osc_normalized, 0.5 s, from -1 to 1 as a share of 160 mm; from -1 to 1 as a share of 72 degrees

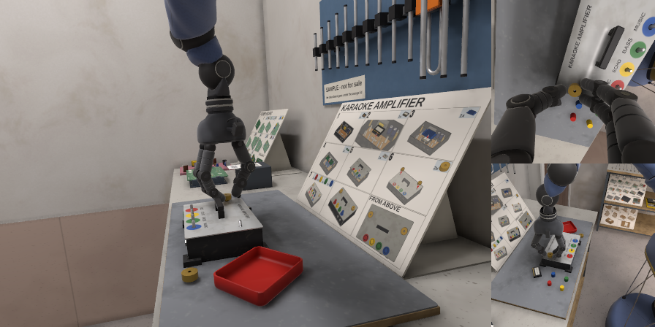R 682 10 85, 0 1 -100, -100 1 0, 23, tips 0 -23 176, 15 22 178, -15 22 178. Base. Camera 419 -614 252, 45 88 -16, 88 -46 -7

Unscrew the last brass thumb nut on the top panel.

[-0.008, -0.013, 0.001, -0.001, 0.001, -0.746, 0.69, 0.000, -0.008, 0.006, 0.000, 0.000, 0.000, 0.000, 0.000, 0.000, 0.000, 0.000, 0.000]
